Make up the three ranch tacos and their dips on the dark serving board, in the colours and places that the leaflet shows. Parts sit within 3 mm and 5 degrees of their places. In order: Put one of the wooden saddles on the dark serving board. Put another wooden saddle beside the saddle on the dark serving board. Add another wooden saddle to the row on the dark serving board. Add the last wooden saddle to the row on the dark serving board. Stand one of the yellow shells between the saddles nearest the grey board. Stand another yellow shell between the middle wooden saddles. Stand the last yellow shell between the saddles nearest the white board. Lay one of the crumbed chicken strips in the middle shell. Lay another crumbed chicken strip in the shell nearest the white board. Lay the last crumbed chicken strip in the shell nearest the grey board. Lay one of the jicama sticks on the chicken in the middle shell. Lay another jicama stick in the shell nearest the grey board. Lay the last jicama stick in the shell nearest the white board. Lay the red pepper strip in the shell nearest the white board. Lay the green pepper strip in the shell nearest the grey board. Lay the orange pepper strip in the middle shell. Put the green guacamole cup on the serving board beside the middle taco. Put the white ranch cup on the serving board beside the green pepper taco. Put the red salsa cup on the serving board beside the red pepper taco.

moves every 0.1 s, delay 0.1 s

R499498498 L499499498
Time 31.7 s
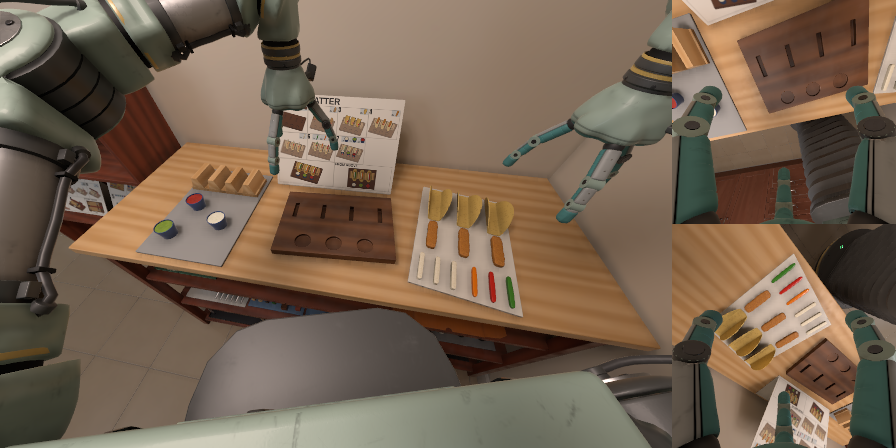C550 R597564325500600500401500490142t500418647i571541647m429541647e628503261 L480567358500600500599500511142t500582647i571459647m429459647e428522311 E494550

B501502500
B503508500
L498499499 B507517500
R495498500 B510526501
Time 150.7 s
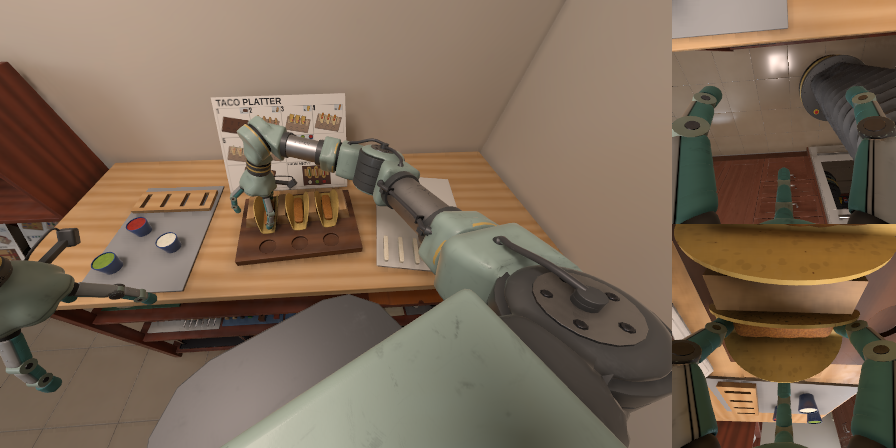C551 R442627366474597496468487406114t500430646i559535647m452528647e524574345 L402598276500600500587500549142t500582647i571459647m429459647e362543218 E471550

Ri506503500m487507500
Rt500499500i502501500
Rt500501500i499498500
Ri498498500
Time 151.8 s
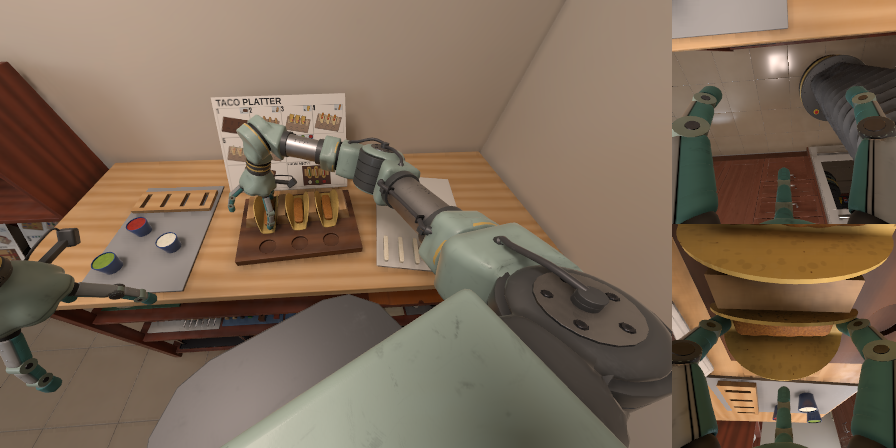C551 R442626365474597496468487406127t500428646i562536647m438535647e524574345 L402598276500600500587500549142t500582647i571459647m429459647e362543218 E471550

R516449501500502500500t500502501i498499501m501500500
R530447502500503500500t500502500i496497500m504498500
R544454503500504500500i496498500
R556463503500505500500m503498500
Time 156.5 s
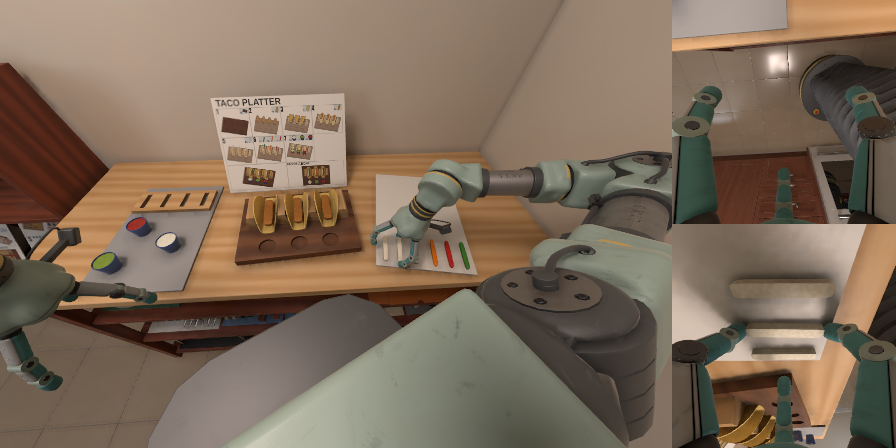C550 R541633338475597503442487420091t500445647i548529646m458524647e620560314 L401598276500600500587500549142t500582647i571459647m429459647e362544219 E471550

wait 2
R500495499
R500490499
R499480500i496496500
R496471501500499500500
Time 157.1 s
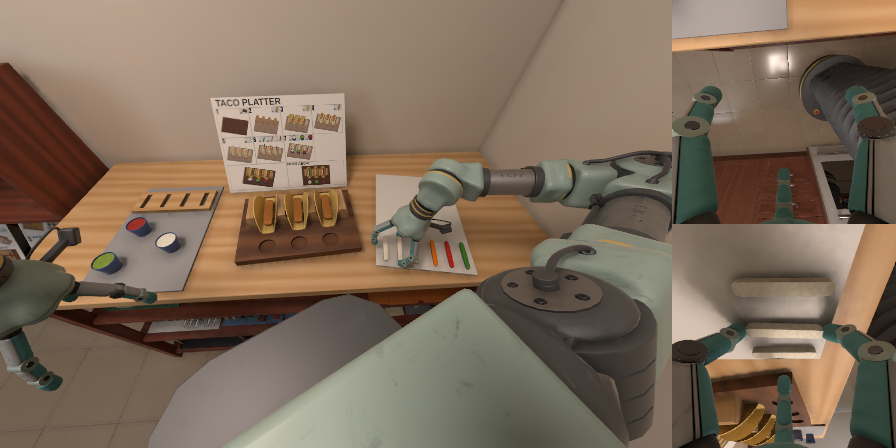C550 R540632338475597503442487419089t500445647i547529646m459524647e620559314 L401598276500600500587500549142t500582647i571459647m429459647e362544219 E471550

R486462505500497500500
R474457509500496500500i497496500
R461460515500495500500
R452468518500495500500
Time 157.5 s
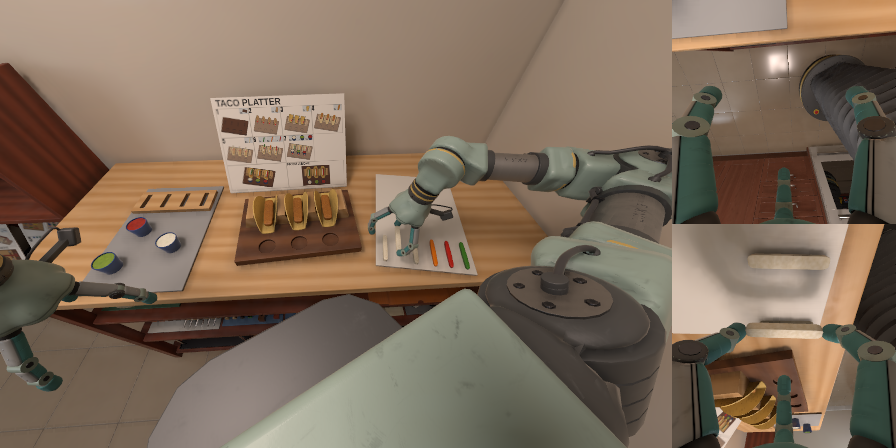C550 R536619340475597502444487418089t500445647i547529646m459524647e618559317 L401598276500600500587500549142t500582647i571459647m429459647e361544219 E471550

R445478521500494501500
R443484522500495501500
R442489522500495500500
R442493522501495500500
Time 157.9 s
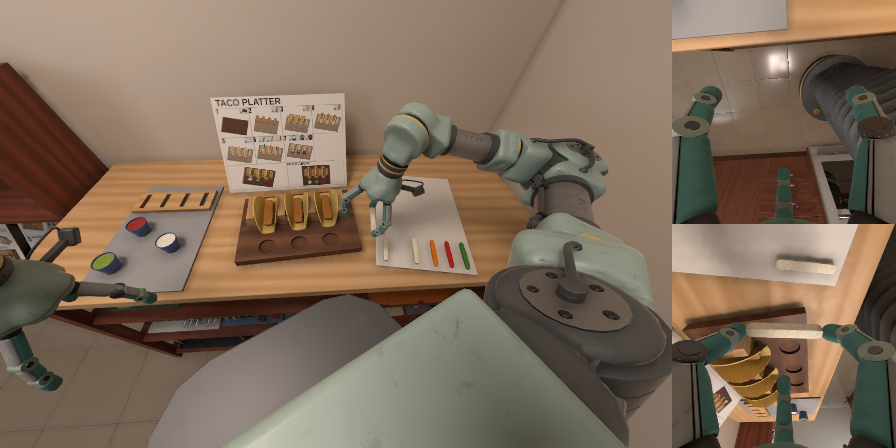C551 R517610347474597500450487414089t500445647i547529646m459524647e600566333 L401598276500600500587500549142t500582647i571459647m429459647e362544218 E471550

R442496522501495500500
R442497522501495501500
R442498522501495501500
R442498522501495501500
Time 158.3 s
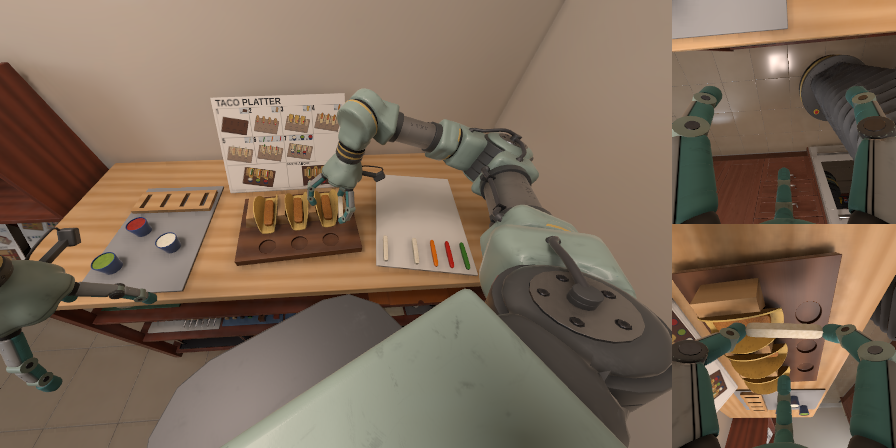C551 R496609356474597498456487411089t500445647i547529646m459524647e578568344 L402598276500600500587500549142t500582647i571459647m429459647e362544218 E471550

R442499522501495500500
R443499522501495500500
R451503519501496501500
R461507515501497501500
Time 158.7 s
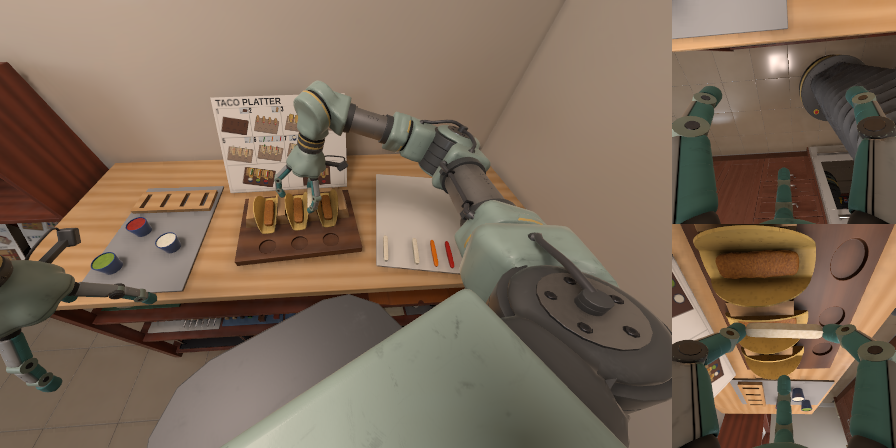C551 R474609364475597497462487408089t500445647i547529646m459524647e556566349 L402598276500600500587500549142t500582647i571459647m429459647e362543218 E471550

R477513509i498495500
R490517504
R499518501
R502515500
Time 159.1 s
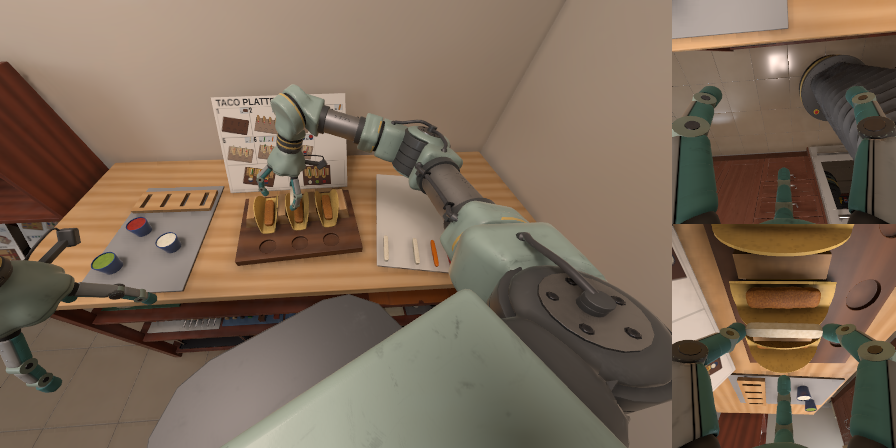C551 R463613368474597496465487407089t500445647i547528646m459524647e545568349 L402598276500600500587500549142t500582647i571459647m429459647e362543218 E471550

R502509499
hold
R501500499
hold
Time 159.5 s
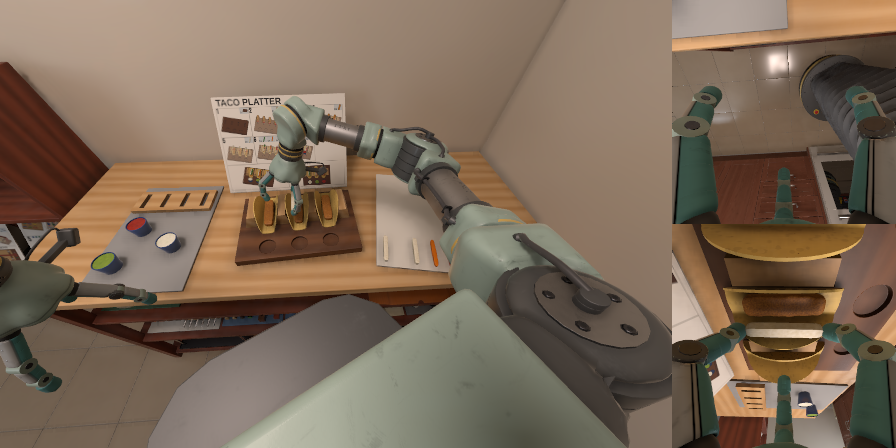C551 R463618369474596497464487407089t500445647i547528646m459524647e545571349 L402598276500600500587500549142t500582647i571459647m429459647e362543218 E471550

R501499499
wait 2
R501500499500499500500t500502500i496497500m499500500
R501504499
R501509500499498500500
R501512500t500502500i497497500m499501500
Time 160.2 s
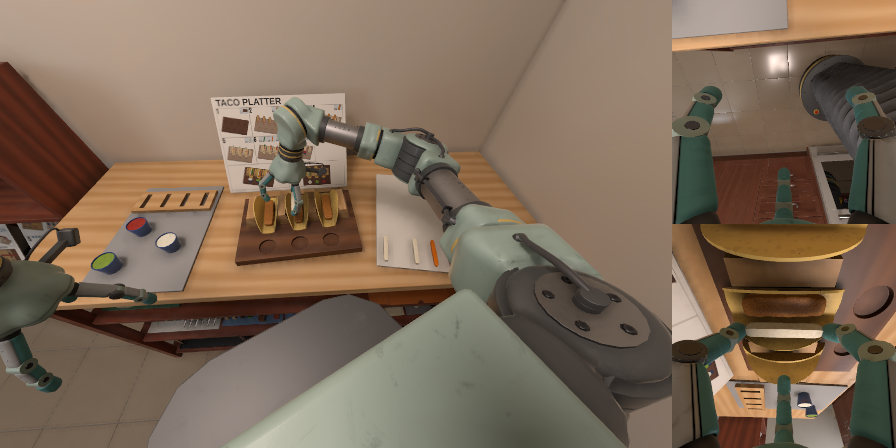C551 R463618369474596497465487407089t500445647i547528646m459524647e545571349 L402598276500600500587500549142t500582647i571459647m429459647e362543218 E471550

R501512500500499500500
R501509499
R501506499t500501500i498498500
Rt500501500i500499500
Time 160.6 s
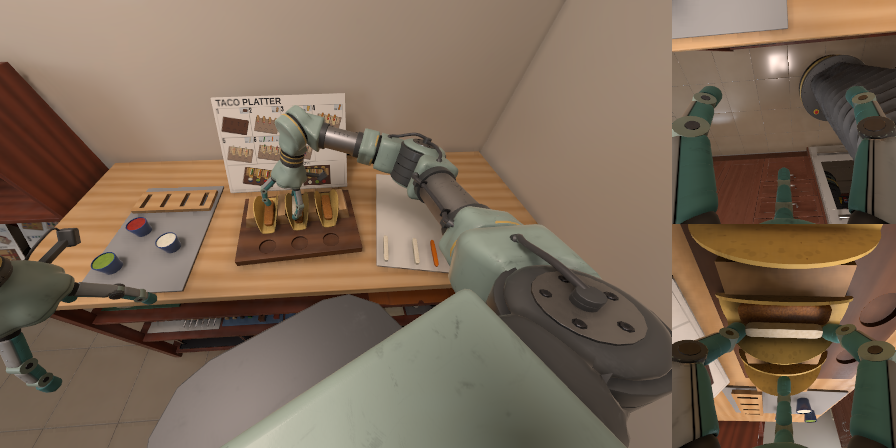C551 R463623369474597496466487407090t500445647i547528646m458524647e545573348 L402598276500600500587500549142t500582647i571459647m429459647e362543218 E471550

Rt500499500i501501500m499500500
Rt500498500i503501500m498501500
Rt500496500i503502500m496502500
Rt500494500i505502500m493504500
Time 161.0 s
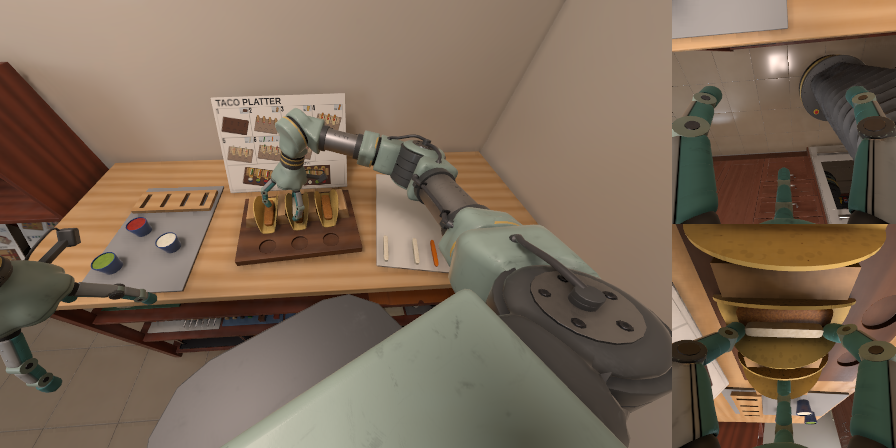C551 R463624369474597496467487407093t500443647i548529646m457524647e545574348 L402598276500600500587500549142t500582647i571459647m429459647e362543218 E471550

Rt500497500i503501500m492505500
Rt500499500
Rt500501500i500499500m496502500
Rt500501500
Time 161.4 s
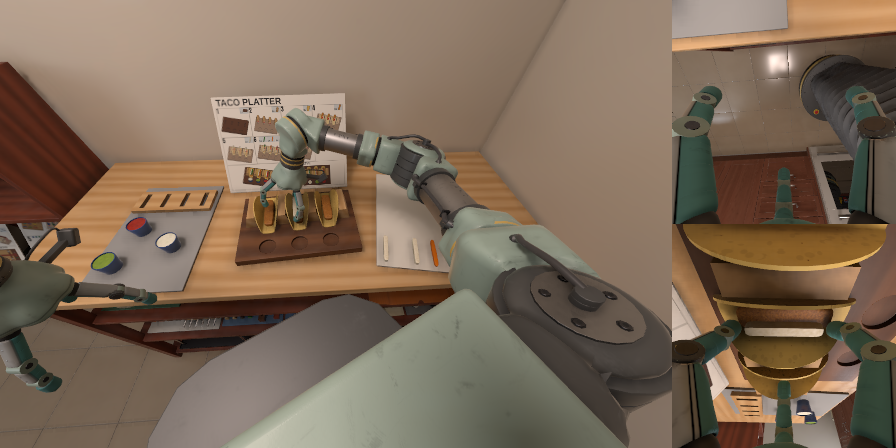C551 R463624369474597496467487407104t500439647i552531646m450529647e545574348 L402598276500600500587500549142t500582647i571459647m429459647e362543218 E471550

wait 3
R501493499
R502485499t500499500i501500500m499501500
R504469499
R508455500500501500500
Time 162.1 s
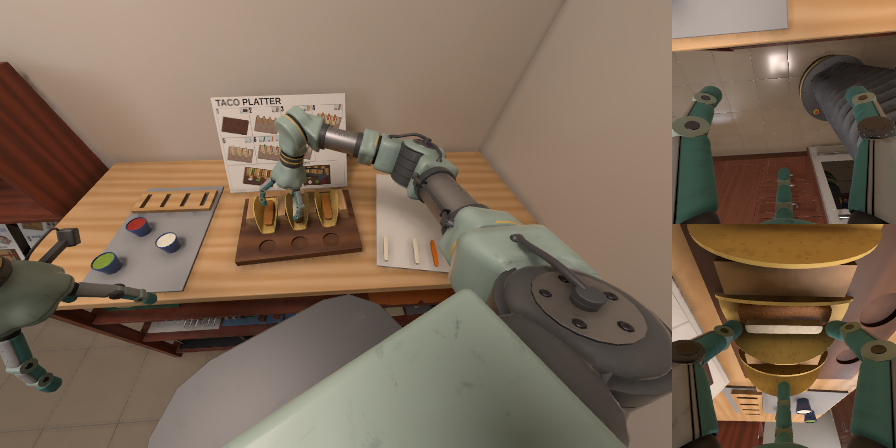C551 R463622369474597496467487407105t500440647i552530646m448530647e545573348 L402598276500600500587500549142t500582647i571459647m429459647e362543218 E471550

R519447501500503500500
R532448501500504500500
R546457501500504500500
R555466500499504500500
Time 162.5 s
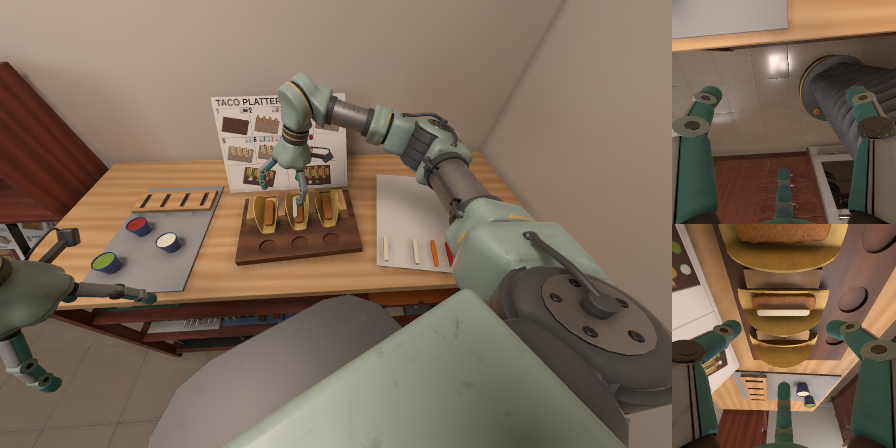C551 R469605369474597497464487408106t500439647i553530646m447530647e551563350 L402598276500600500587500549142t500582647i571459647m429459647e362543218 E471550

R560477497499504500500
R562484494499504500500
R563490489500504499500
R563494485500504499500
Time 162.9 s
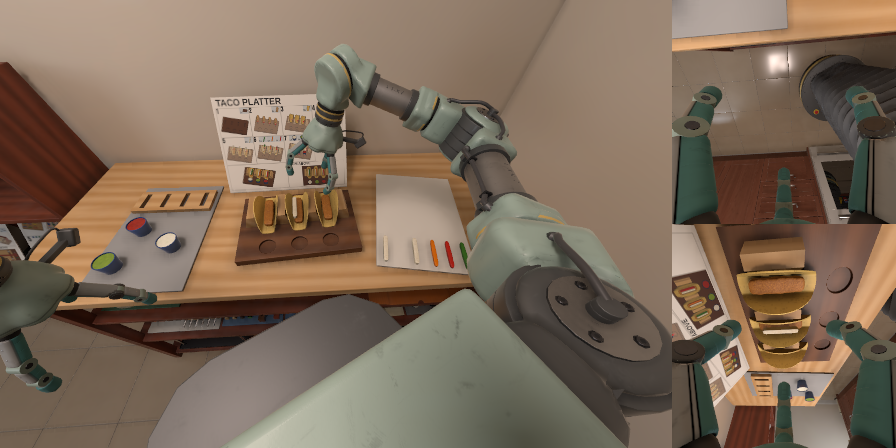C551 R490595369473596498459487410106t500439647i553530646m447530647e570558348 L402598276500600500587500549142t500582647i571459647m429459647e362544218 E471550

R562497479500504499500
R560500475499504500500
R558503471499504500500
R556506469499504500500
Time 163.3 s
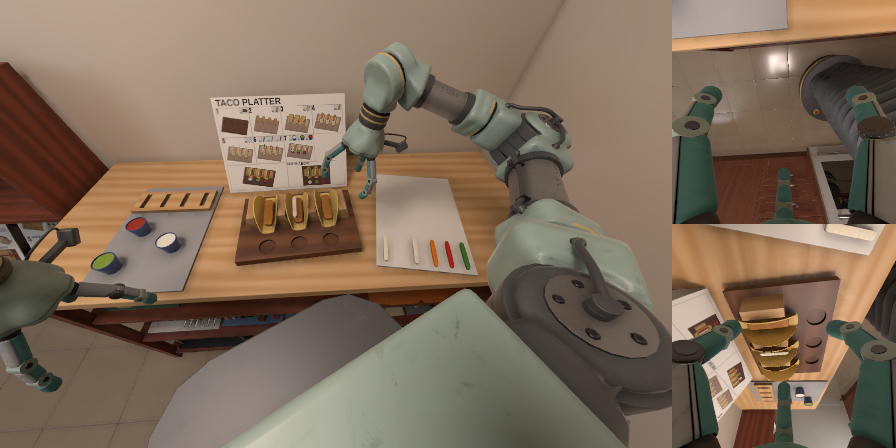C551 R513594362474597500454487412106t500439647i553530646m447530647e591557339 L402598276500600500587500549142t500582647i571459647m429459647e362544218 E471550

R554510466500504499500
R552515464500504499500
R548521464500504500500
R545527465499504500500
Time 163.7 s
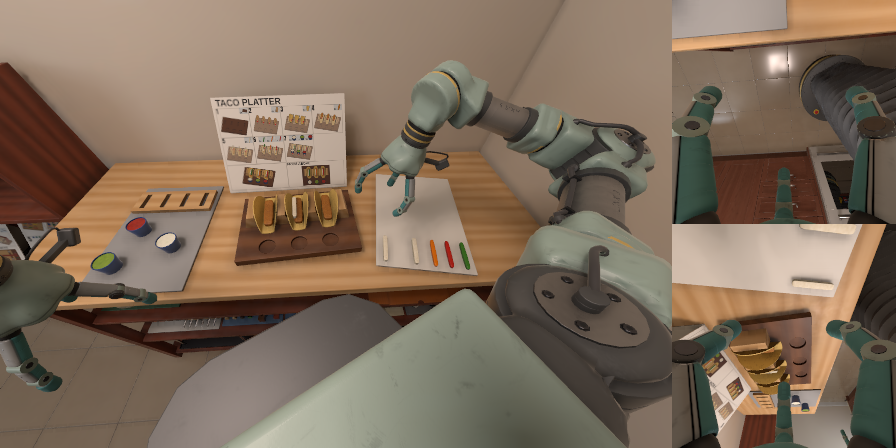C551 R533598351474597501449488415106t500439647i553530646m447530647e612556324 L401598276500600500587500549142t500582647i571459647m429459647e362544218 E471550

R539536469499504500500
R533544473499504500500
R522546481500504500500
R513542488
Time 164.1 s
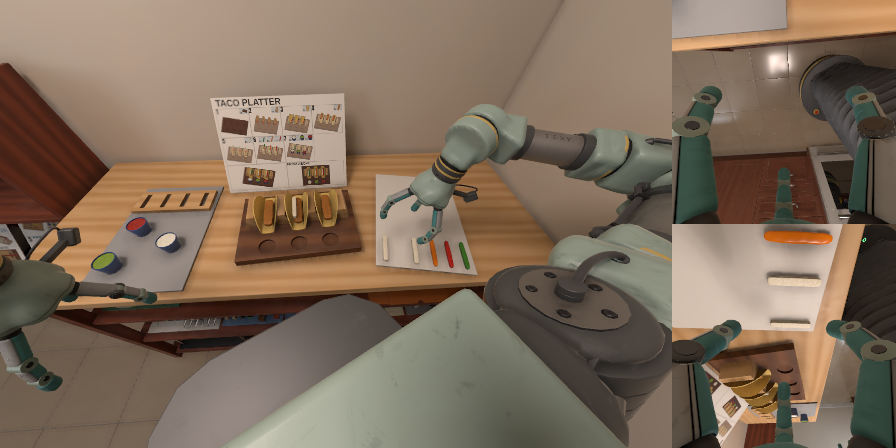C550 R547611340474597502445487417106t500439647i553530646m447530647e625551306 L401598276500600500587500549142t500582647i571459647m429459647e361544219 E471550

R506532494
R503522497
R501511499
R500504499
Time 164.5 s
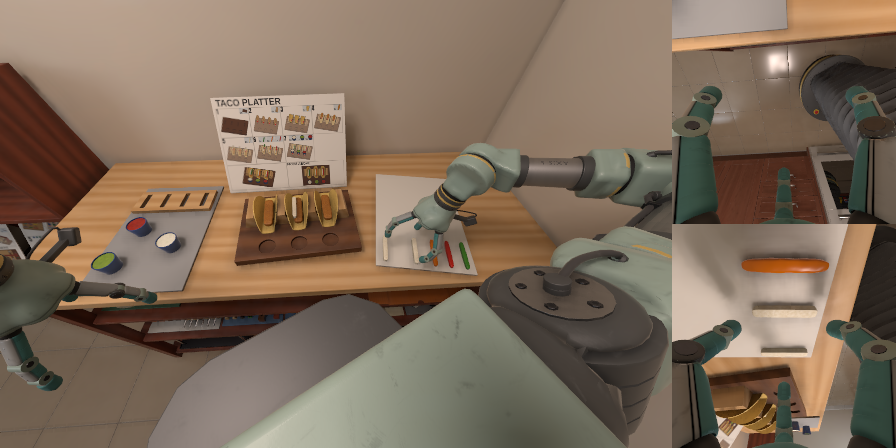C550 R551623337474597502443487419106t500439647i553530646m447530647e627550304 L401598276500600500587500549142t500582647i571459647m429459647e362544219 E471550

hold
hold
hold
R500501499t500499500i501501500m499501500
R499506498500501500500
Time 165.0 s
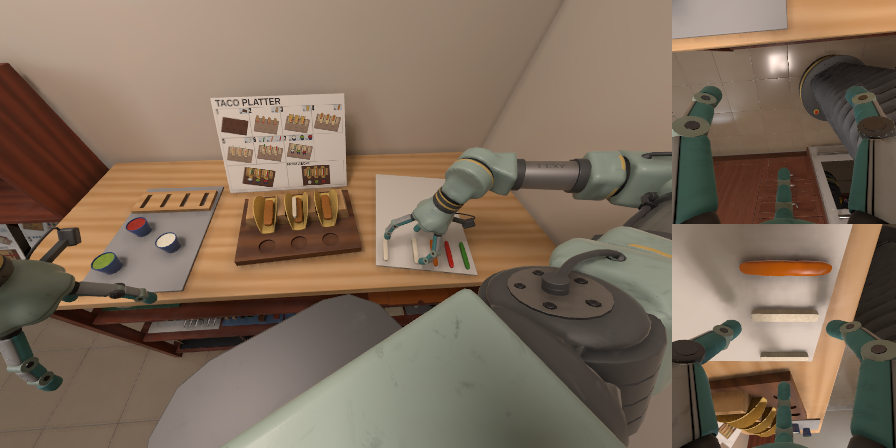C550 R551626337474597503443487419106t500439647i553530646m447530647e627551304 L401598276500600500587500549142t500582647i571459647m429459647e362544219 E471550

R499511498
R499514498
R500514498
R500511498
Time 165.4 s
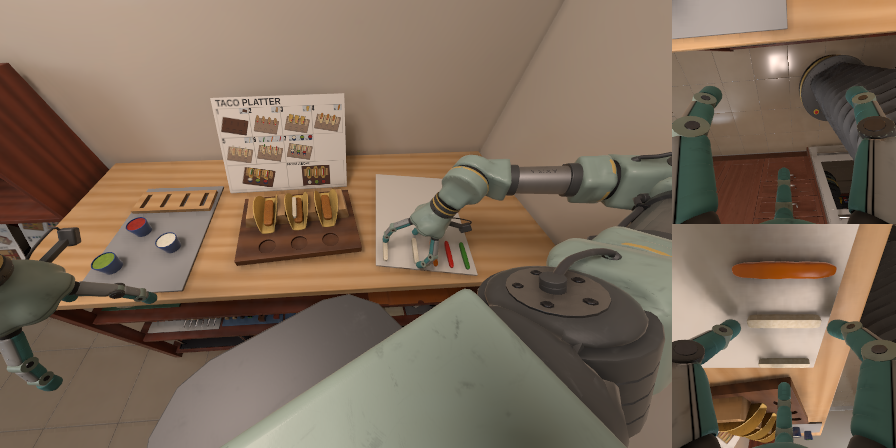C550 R551630337474597503442487419108t500438647i553531646m447531647e626552305 L401598276500600500587500549142t500582647i571459647m429459647e362544219 E471550

R500507499t500508500i494496500m505497500
Rt500513500i489494500m510494500
hold
Rt500504500i490494501m508495500
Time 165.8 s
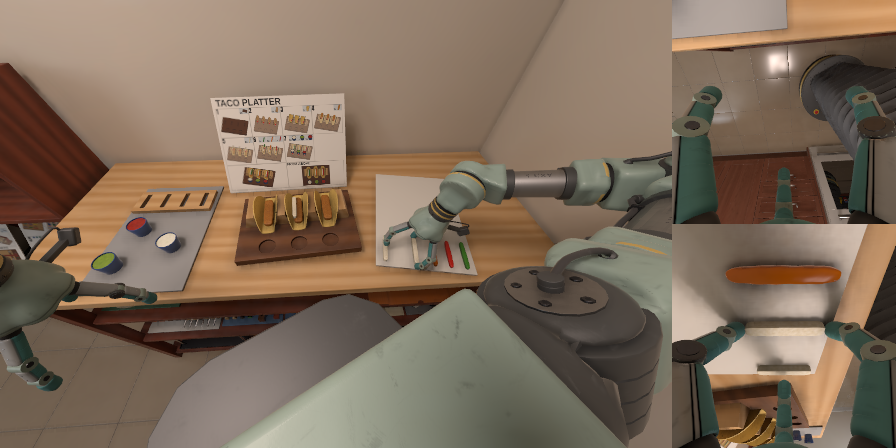C550 R551633337474597503442487419096t500445647i549529646m453528647e626552306 L401598276500600500587500549142t500582647i571459647m429459647e362544219 E471550

R499500499500500500500t500498500i496496501m501499500
hold
Rt500502500i494495500m501499500
R500500499t500504500m502499500
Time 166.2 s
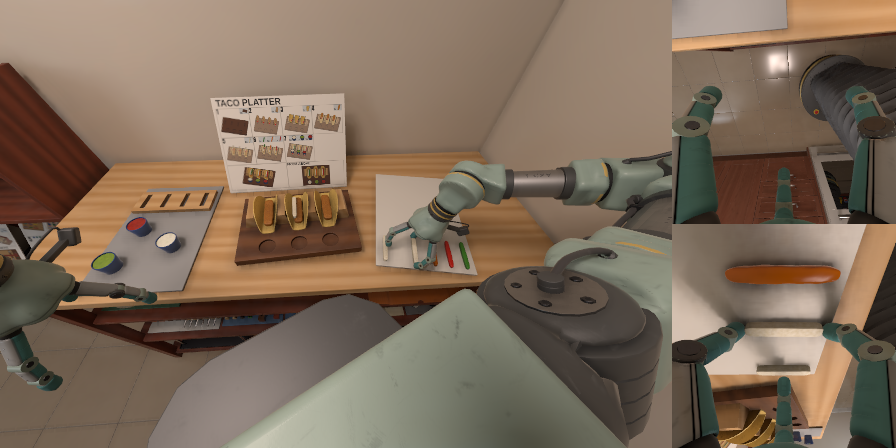C550 R551633337475597502442487419092t500444647i548528647m457525647e626553306 L401598276500600500587500549142t500582647i571459647m429459647e362544219 E471550

Ri493495500
R500500499t500505500m502499500
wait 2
R500498499
R500493499
R498485500
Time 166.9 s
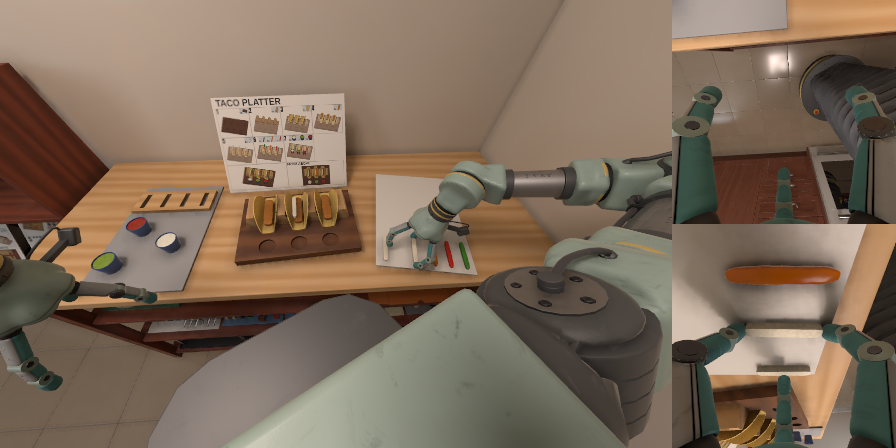C550 R551633336475597503442487419089t500445647i546528647m459524647e626553306 L401598276500600500587500549142t500582647i571459647m429459647e362544219 E471550

R495474500i496495500
R487465502500499500500
R474460506500498500500
R459461510500496500500
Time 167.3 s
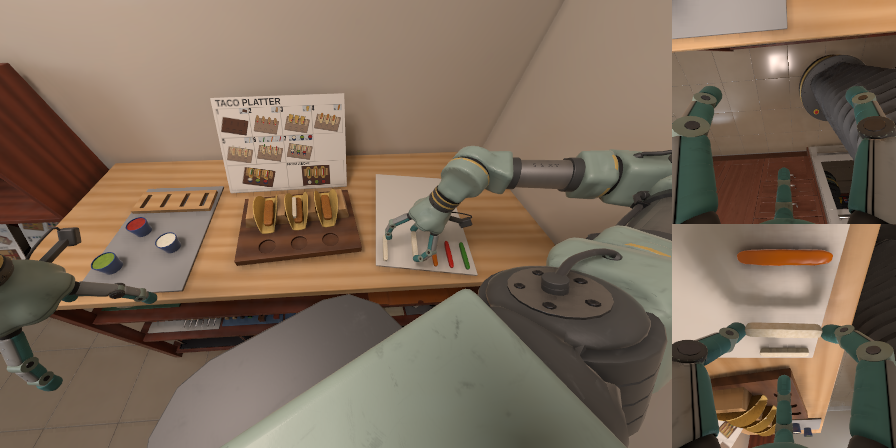C550 R548623337475597503443487419089t500445647i545528647m459524647e626552306 L401598276500600500587500549142t500582647i571459647m429459647e361544219 E471550

R448468513500496500500
R442475515500496500500
R439482516500496500500
R438487515500496500500
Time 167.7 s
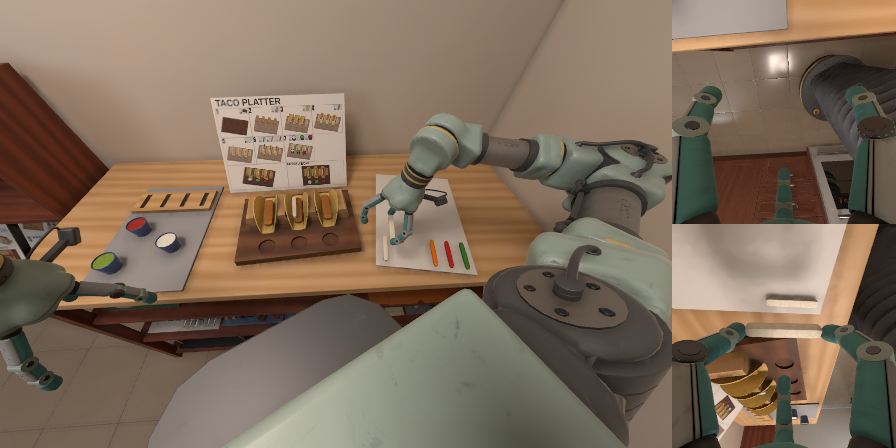C550 R529612342475597501447487416089t500445647i545528647m459524647e614560321 L401598276500600500587500549142t500582647i571459647m429459647e362544218 E471550

R437490515500496500500
R437493515501496500500
R437495515501496501500
R437497516501496501500
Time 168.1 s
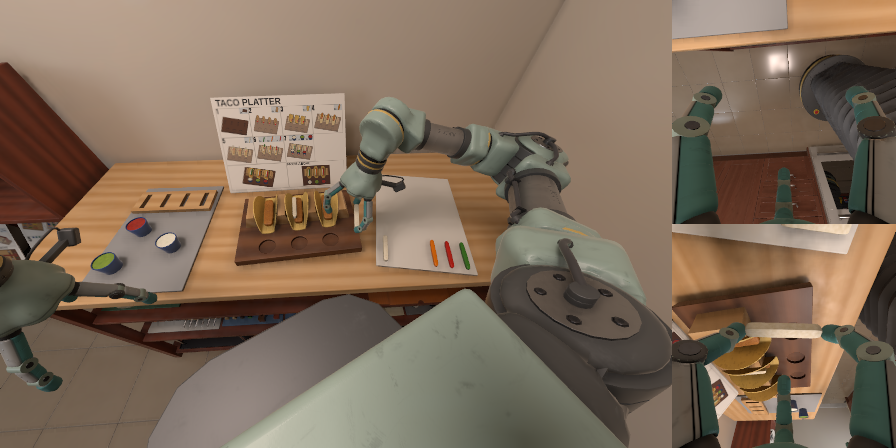C551 R506609348475597500451487414089t500445647i545528647m459524647e592566338 L401598276500600500587500549142t500582647i571459647m429459647e362544218 E471550

R437498516500496501500
R438498516500496500500
R438499516501496500500i497494500
R438498516501496500500
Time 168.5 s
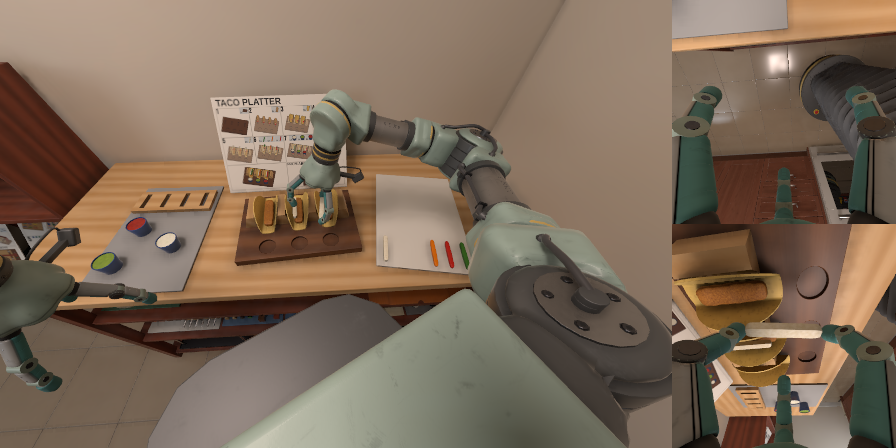C551 R483609355475597498456487411089t500445647i545528647m459524647e569567347 L402598276500600500587500549142t500582647i571459647m429459647e362543218 E471550

R438499516501496501500
R438498516501496501500
R438499516501496501500
R442500515501497501500
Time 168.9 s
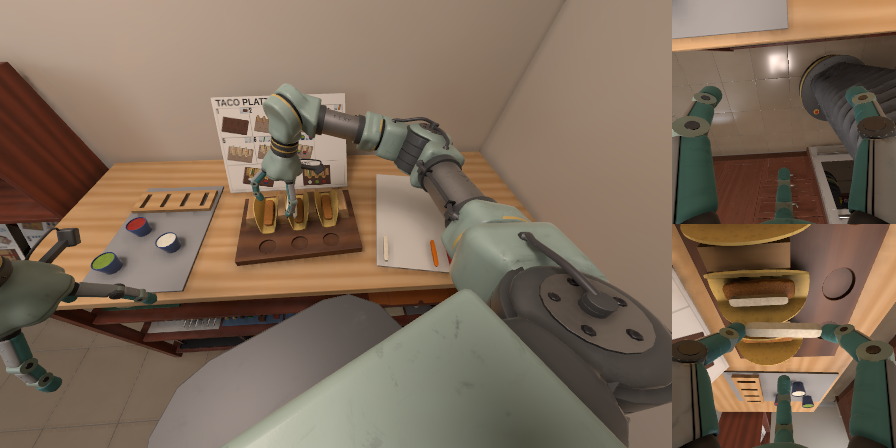C551 R460609361475597497461487409089t500445647i546528647m459524647e546566350 L402598276500600500587500549142t500582647i571459647m429459647e362543218 E471550

R450504513501497501500
R464509509
R481515505
R494518502
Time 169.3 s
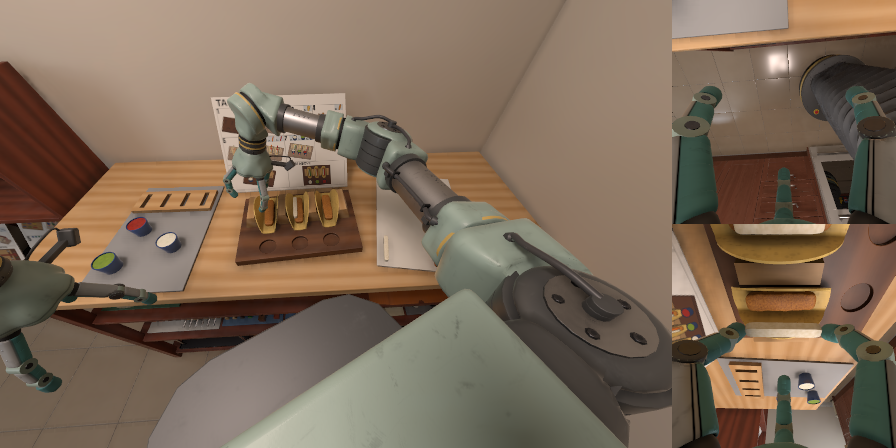C551 R442611365475597496464487408089t500445647i546528647m459524647e526564347 L402598276500600500587500549142t500582647i571459647m429459647e363543218 E471550

R501518501
R502513500
R502507499
R501502499
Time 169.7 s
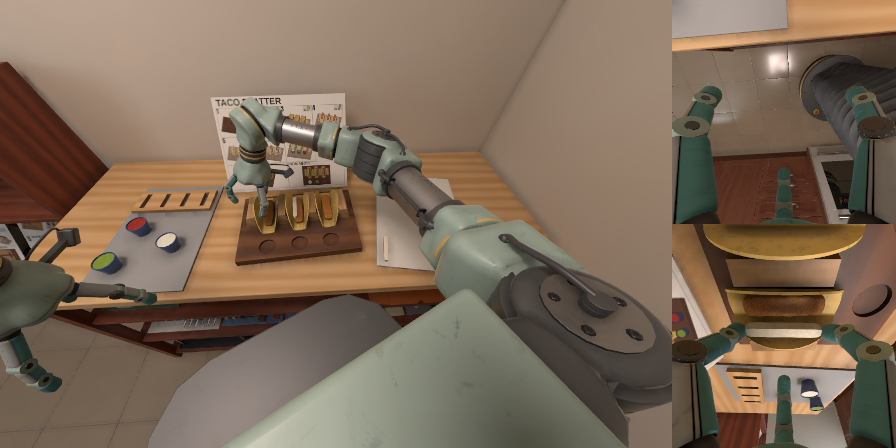C551 R441618366474597496464487408089t500445647i546528647m459524647e524568346 L402598276500600500587500549142t500582647i571459647m429459647e362543218 E471550

hold
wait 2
Rt500503500i495496500
R502502499500499500500i496497500
R502506499m499500500
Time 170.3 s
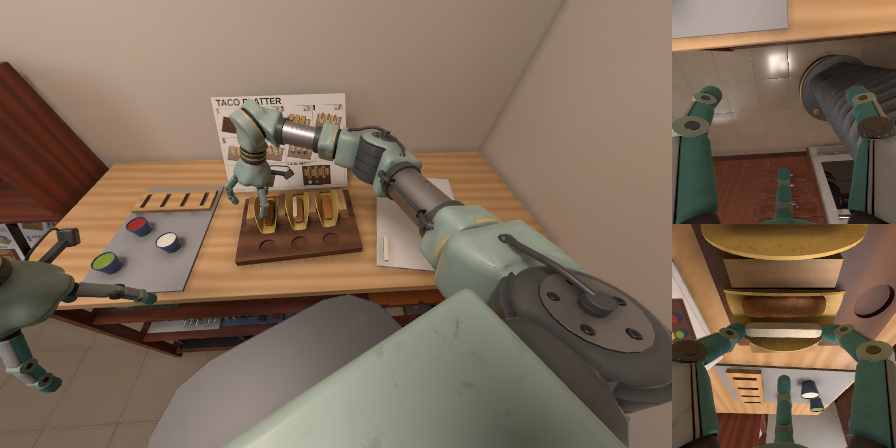C551 R441618366474597497464487408089t500445647i546528647m459524647e524568346 L402598276500600500587500549142t500582647i571459647m429459647e362543218 E471550

R502510499500498499500
R502511499
R502510499m499501500
R502508499t500502500i497497500
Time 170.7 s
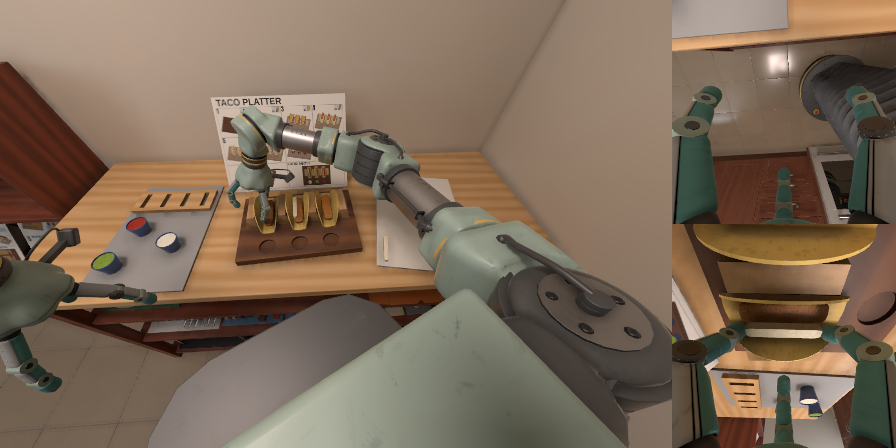C551 R441621366475597496466487407089t500445647i545528647m458524647e523570346 L402598276500600500587500549142t500582647i571459647m429459647e362543218 E471550

Rt500501500i499499500
Rt500499500i501500500m500499500
R501499500t500498500i502501500m499500500
Rt500497500i503501500m497501500
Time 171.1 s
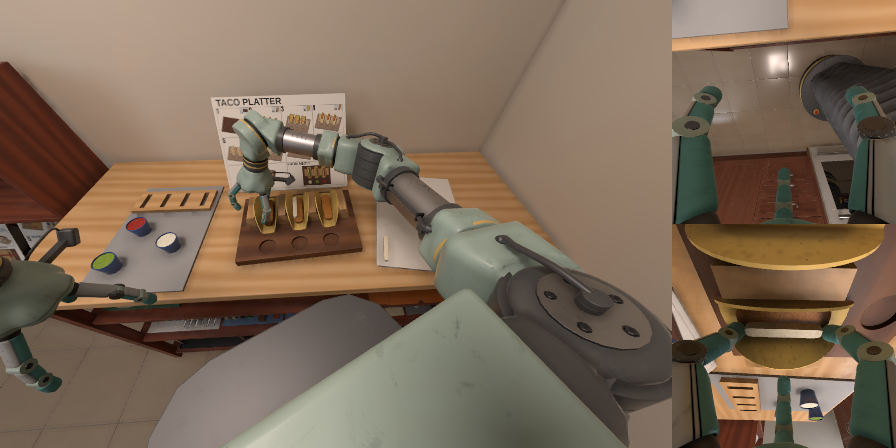C551 R441624365475597496466487407091t500443647i546529647m458524647e523571346 L402598276500600500587500549142t500582647i571459647m429459647e362543218 E471550

Rt500496500i504502500m496503500
Rt500496500i505502500m491506500
Rt500499500i503500500
Ri502499500
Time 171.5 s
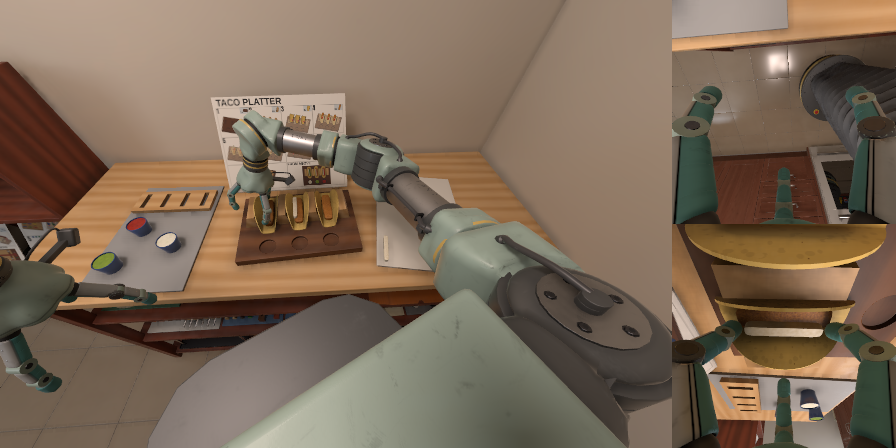C551 R441624366475597496466487407102t500439647i551531647m452528647e523571345 L402598276500600500587500549142t500582647i571459647m429459647e362543218 E471550

hold
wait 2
R502496499
R502489499
R503479499500499501500t500499500i501501500m499501500
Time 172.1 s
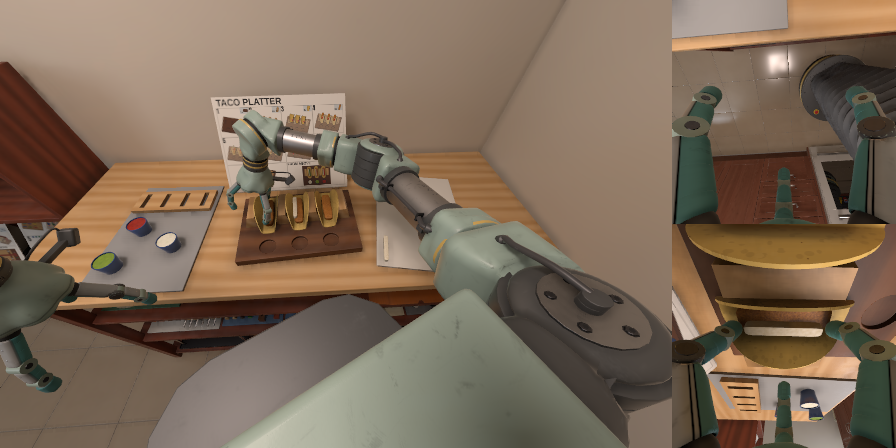C551 R441623366475597496466487407104t500440647i552530647m448530647e523571346 L402598276500600500587500549142t500582647i571459647m429459647e362543218 E471550

R506470498500495501500
R511466497500490500500
R517471495500484500500i501500500
R522479494500480500500
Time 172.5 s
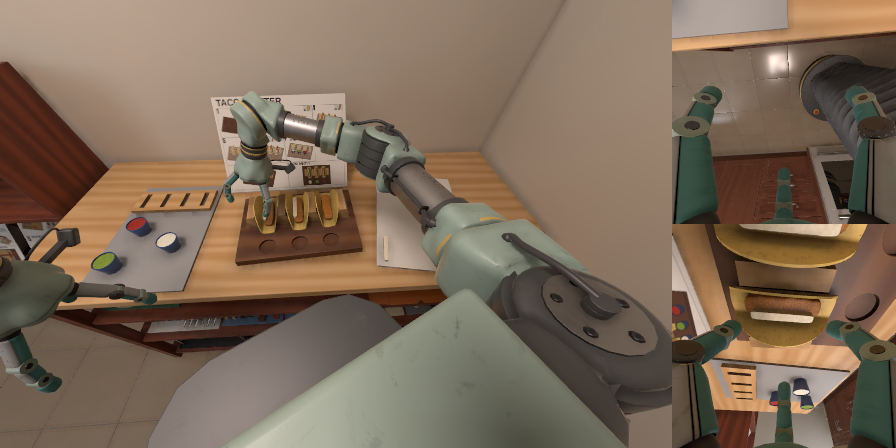C551 R444613365475597494474488404106t500439647i552531647m448531647e525566347 L402598276500600500587500549142t500582647i571459647m429459647e362543218 E471550

R526487493500479500500
R528492493500479500500
R529496492500478500500
R529498492500478500500
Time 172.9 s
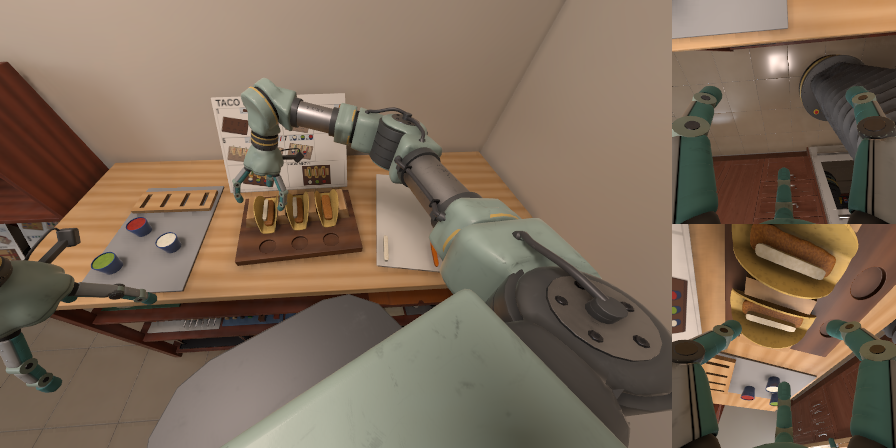C551 R453609363477597488500488401106t500439647i553530647m448531647e532561349 L402598276500600500587500549142t500582647i571459647m429459647e362543218 E471550

R529498492499478500500
R530499492499479500500
R529499491500479500500
R529499491500478500500
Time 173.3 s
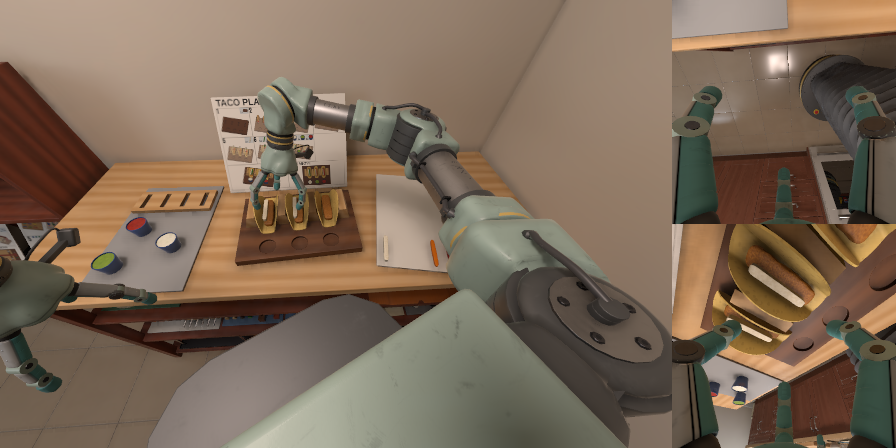C551 R463609360481597482527488405106t500439647i553530647m448531647e541559350 L402598276500600500587500549142t500582647i571459647m429459647e362543218 E471550

R529499491500478499500
R529499492500478499500
R529499492500479500500
R529499492500479500500
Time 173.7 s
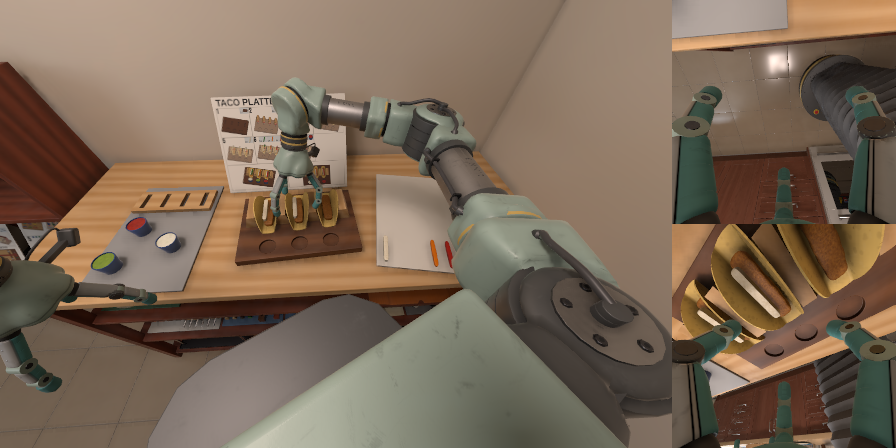C551 R474609357487597478553488416106t500439647i553530647m448531647e548557351 L402598276500600500587500549142t500582647i571459647m429459647e362544218 E471550

R529499491500479500500
R528499491500478500500
R528499491500478500500
R528499492500478500500
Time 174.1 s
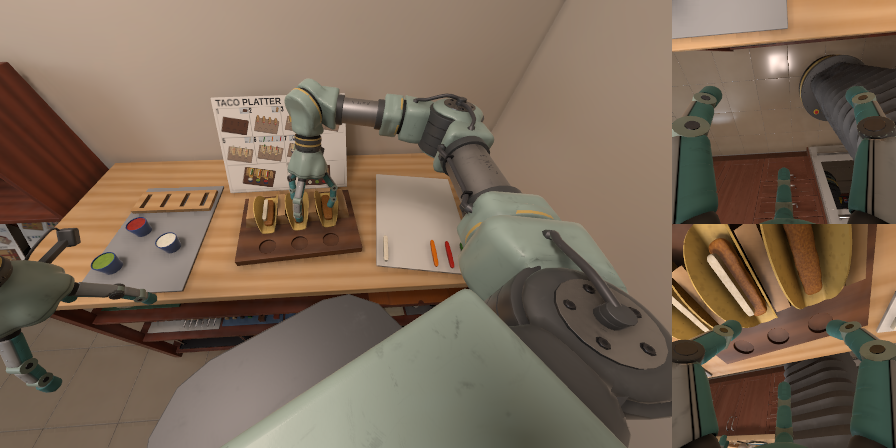C551 R484609354493597476574488433106t500439647i553530647m448531647e555555350 L402598276500600500587500549142t500582647i571459647m429459647e362544218 E471550

R528499492500479499500
R529499491500479499500
R529499491500479500500
R529499491499479500500
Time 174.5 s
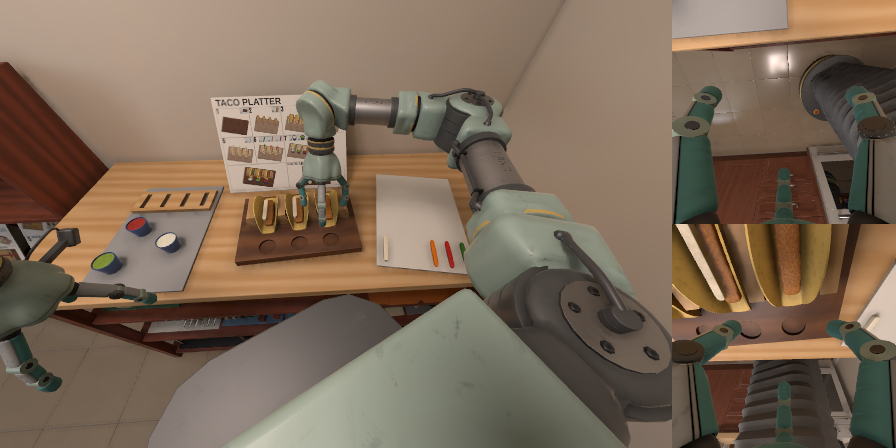C551 R494609351501597475589488456106t500439647i553530647m448531647e562552349 L402598276500600500587500549142t500582647i571459647m429459647e362543218 E471550

R528498491499478500500
R528499491500478499500
R528499491500478500500
R528499491500479500500
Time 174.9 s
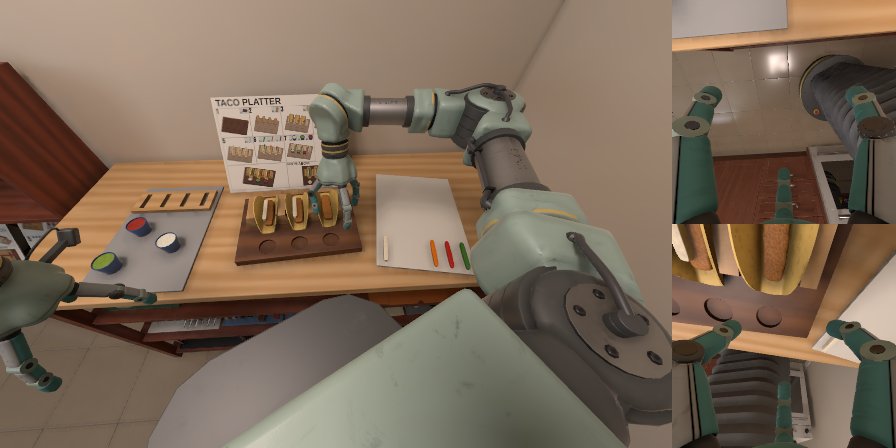C551 R505609348508597476598488482106t500439647i553530647m448531647e569549348 L402598276500600500587500549142t500582647i571459647m429459647e362544218 E471550

R528499491500479500500
R528499491500479499500
R528499491500478499500
R528498491500478500500
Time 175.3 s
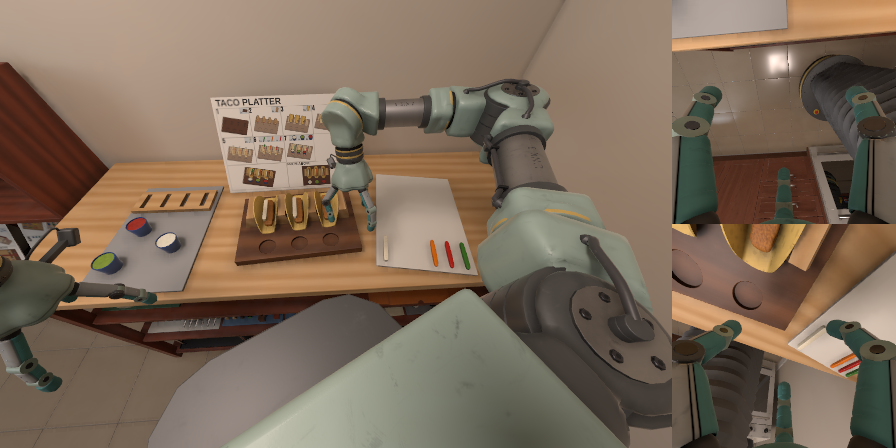C551 R515609345514597479599488509106t500439647i553530647m448531647e575547346 L402598276500600500587500549142t500582647i571459647m429459647e362544218 E471550

R528499491500479500500
R529499491500479500500
R529500491500479500500
R528501491500478500500
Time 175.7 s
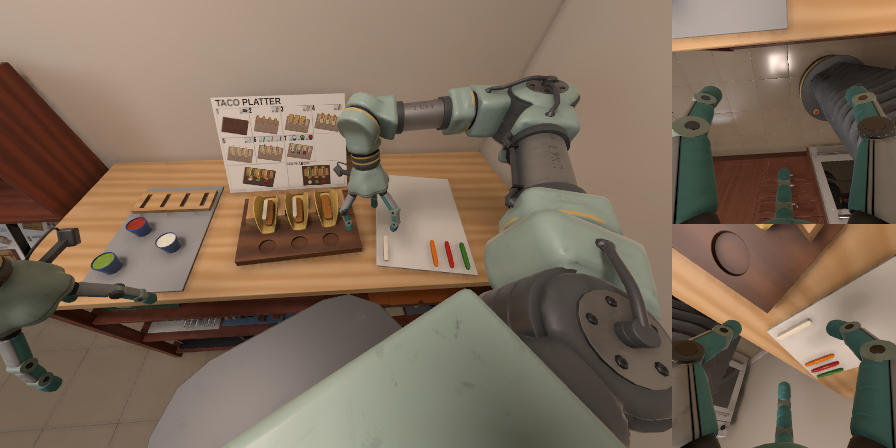C551 R526609342519597484593488536106t500439647i553530647m448531647e583544343 L402598276500600500587500549142t500582647i571459647m429459647e362544218 E471550

R527504491500479499500
R527507491500479499500
R526510491500479500500
R523513492500478500500
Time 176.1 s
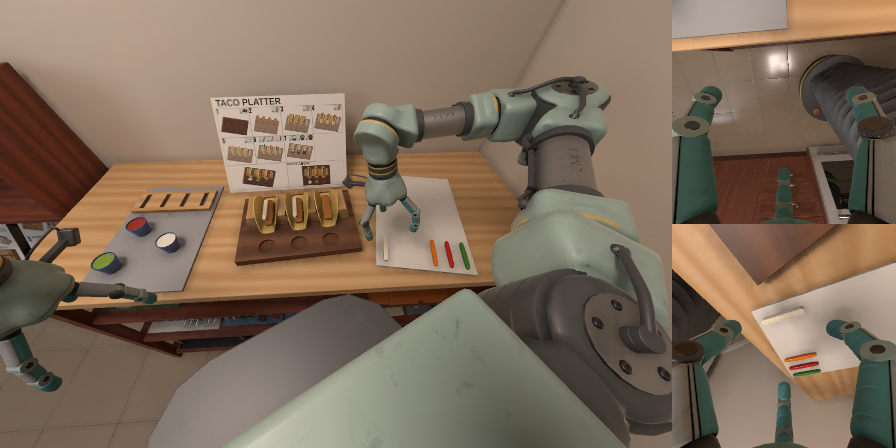C550 R536611340523597490579487560106t500439647i553530647m448531647e590543339 L402598276500600500587500549142t500582647i571459647m429459647e362544218 E471550

R520518493500478500500
R515522494500480500500
R510524496500485500500
R506524497500490500500
